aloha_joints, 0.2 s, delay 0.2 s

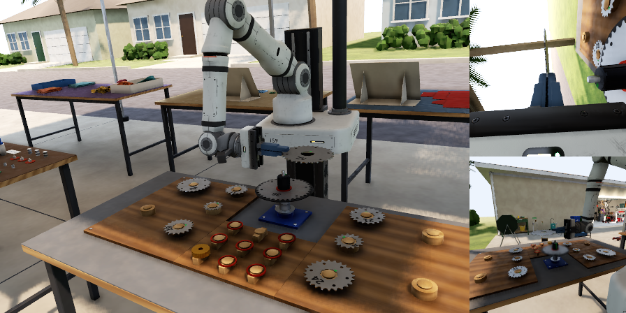R joints 17 49 120 80 90 -80, 500 94 188, 12 99 -3, 0 -3 -100, 1. Torso joints 578. Base. Camera 1446 383 514, -86 -40 -32, -39 92 -9
[0.299, 0.857, 2.101, 1.391, 1.575, -1.391, 0.01, 0.578, 0.000, 0.000, 0.000]

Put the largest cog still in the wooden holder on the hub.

[0.449, 0.998, 1.982, 1.235, 1.626, -1.414, 0.00, 0.578, 0.000, 0.000, 0.000]
